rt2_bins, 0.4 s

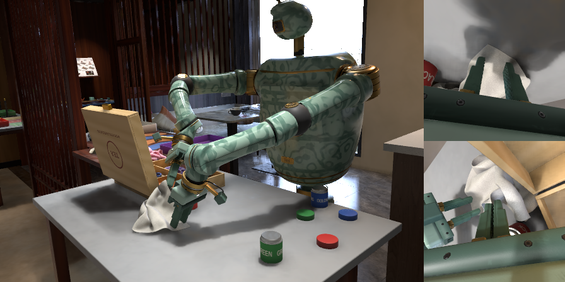R 636 -62 92, 59 28 -76, -15 -88 -44, 2. L 680 48 20, 14 -41 -90, 96 28 2, 30. Base. Camera 1170 835 437, -61 -77 -21, -78 63 -5

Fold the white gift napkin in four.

0 128 128 128 128 128 128 255 126 128 127 120 126 143 186 128 128 128
